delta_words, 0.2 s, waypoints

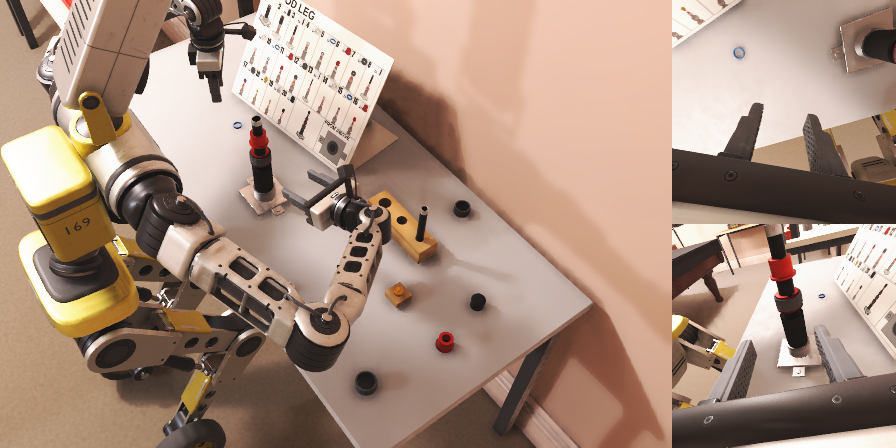R -72 1029 913, -69 23 69, 71 0 70, 60. L -260 985 1154, 0 100 0, 5 0 -100, 42. Base. Camera 1186, 0 78 62, 100 0 0

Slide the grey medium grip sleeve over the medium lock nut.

R right 41 down 6 near 110 tipnear 16 tipright 16 L right 7 down 81 away 71 ccw 15
